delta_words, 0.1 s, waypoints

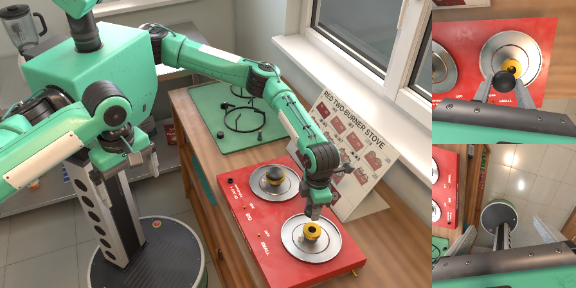R -215 573 548, 0 100 1, -73 0 -69, 110. L 232 870 704, 0 100 0, 11 1 -99, 43. Base. Camera 1055, -4 65 76, 100 6 0

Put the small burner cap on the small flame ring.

R right 0 L right 5 down 31 near 20 tipnear 1 tipright 1 close 10 B500500500
